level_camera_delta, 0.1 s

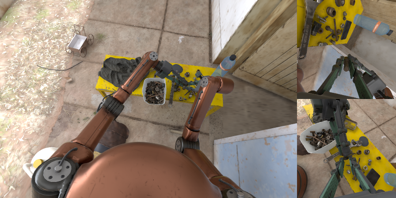R 258 808 403, -31 85 42, 48 -24 84, 20. L 220 804 424, 83 44 -35, 50 -86 10, 21. Camera 1421, 0 93 36, 100 0 0

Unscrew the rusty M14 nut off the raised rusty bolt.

R500500500500500500480 L500500500444470523496
